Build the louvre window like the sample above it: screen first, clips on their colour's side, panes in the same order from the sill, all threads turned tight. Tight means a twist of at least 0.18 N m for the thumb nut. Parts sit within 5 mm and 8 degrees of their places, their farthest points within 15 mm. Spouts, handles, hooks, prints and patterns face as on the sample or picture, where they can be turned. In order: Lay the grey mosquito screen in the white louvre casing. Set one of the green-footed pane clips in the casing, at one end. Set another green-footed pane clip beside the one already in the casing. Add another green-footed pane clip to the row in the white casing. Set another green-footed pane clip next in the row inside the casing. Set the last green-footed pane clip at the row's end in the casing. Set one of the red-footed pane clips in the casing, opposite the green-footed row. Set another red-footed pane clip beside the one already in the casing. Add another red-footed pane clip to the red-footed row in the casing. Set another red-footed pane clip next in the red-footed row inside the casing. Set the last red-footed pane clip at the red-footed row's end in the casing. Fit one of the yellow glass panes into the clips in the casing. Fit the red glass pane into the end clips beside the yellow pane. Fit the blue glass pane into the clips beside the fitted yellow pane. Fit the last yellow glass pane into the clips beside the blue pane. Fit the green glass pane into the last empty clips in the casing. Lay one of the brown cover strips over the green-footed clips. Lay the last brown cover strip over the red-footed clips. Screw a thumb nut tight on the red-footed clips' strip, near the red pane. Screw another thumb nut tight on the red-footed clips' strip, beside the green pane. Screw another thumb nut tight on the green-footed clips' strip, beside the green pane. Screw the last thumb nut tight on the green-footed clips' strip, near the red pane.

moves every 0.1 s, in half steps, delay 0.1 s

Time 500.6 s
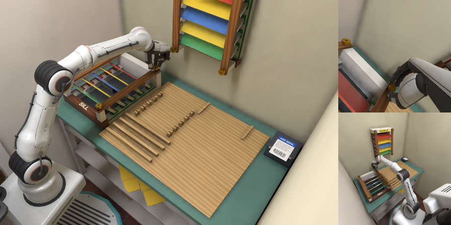C546 R485718550504600506547493588024t522545675i533590677m509590677r486557592l470556583e405649436

Ri500495500m500495500
Rt500498500i500493499m500495500
Rt501506499i500497499m500498499
Rt502518496i499492497m500494497r500500496l500500497
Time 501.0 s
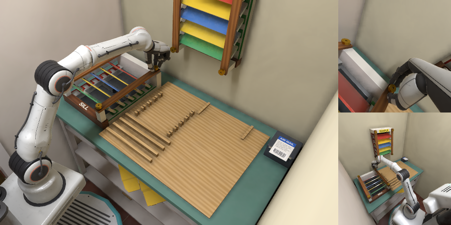C546 R485718550504600507547492588027t521539676i534587679m509588678r486557594l470556585e405649436

Rt503528492i498487495m499489494l501500496
Rt502527491i497485495m499487494r500500496
R498498499500502500500t502526491i497484495m499486494r500500496l501501496
R498496499500516500500r500500496
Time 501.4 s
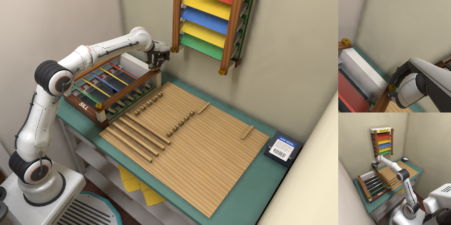C546 R485718550504600506548493587019t522546675i534586678m508587677r486557589l470556580e405649436

R498496499500530500500r500501496l501501497
R498498499500538500500r500501496l500501497
R500496497500540500500
R500496497500538497500r499501496l500501497
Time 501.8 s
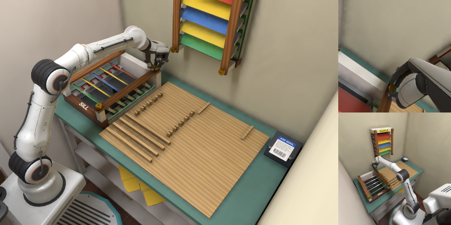C546 R485718550504600506569493572019t521546675i534586678m508587677r486558584l470558576e401648437

R500498497500538497500
R500498497498538499500r499501497l500501497
R500496497498538499500
R500496497498538499500r500502498l500501498
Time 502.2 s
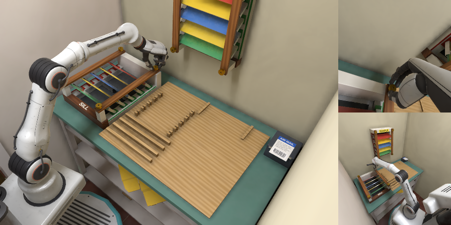C546 R485718551506600505585493552019t521546675i534586678m508587677r486558581l469559573e400649439

R500496497498536499500
R500498497498538499500
R500496497497538500500
R500496497499538502500
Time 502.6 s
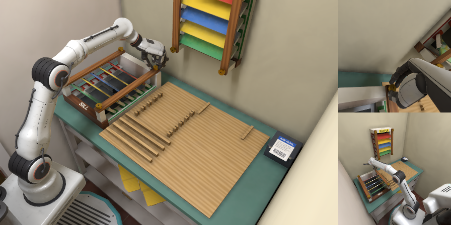C546 R485718551507600503596492525019t521546675i534586678m508587677r486560579l469559572e399651444

R499498494500536500500
R499498494498522499500
R499496494497508500500
hold
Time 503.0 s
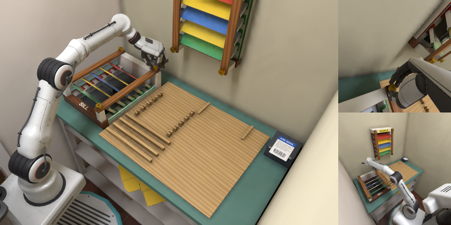C546 R485718551508600502600492505019t520546675i534585678m508587677r486560579l469559572e400656450

hold
Rt504520494i498489496m500489496r500501500
Rt501507498i499496499m500496499
Rt500499500i500501500m500501500r500499500
Rt500499500i500501500r500499500
Rt500499500i500502500m500502500
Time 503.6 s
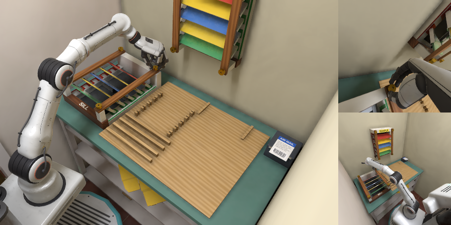C546 R485718551507600501600493505022t521544676i535587678m509589678r486560580l469559572e400657451

Rt499498500i499502500m500502500
Rt499495500i499507500m500506500r500500502l500499502
Rt500493500i499508499r500497504l501496504
Rt501496501i500506500m500504500r500498508l500499506
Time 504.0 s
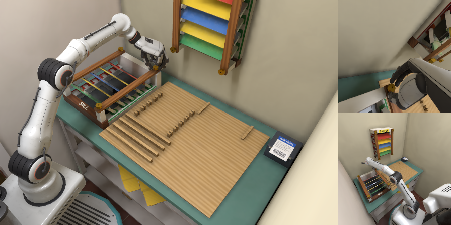C546 R485718550507600501600493505031t520541676i534592678m509593678r486559581l469559573e400657451

Ri500502500r500499506l502497506
Rr500500504l501499508
Rr500500503
Rr500500503
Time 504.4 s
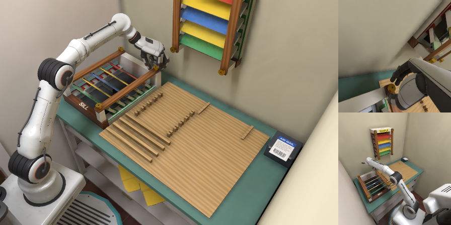C546 R485718550507600501600493505037t521538677i534596678m509595678r486557589l470555583e400657451

Rr500500503l500500502
Rt500499500r499500503
R498498499500498500500r499500503
R500498497500486500500
R500498497500472500500r500500501
